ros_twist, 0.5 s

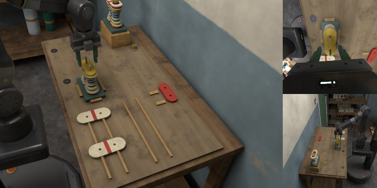R 398 86 172, 0 0 -100, 99 11 0, 57. Camera 250 -843 823, 29 69 -67, 93 -36 4

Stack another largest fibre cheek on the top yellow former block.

twist: {linear: {x: -0.013, y: -0.077, z: 0.089}, angular: {x: 0.01, y: -0.01, z: 0.68}}
gripper: {position: 0.059}
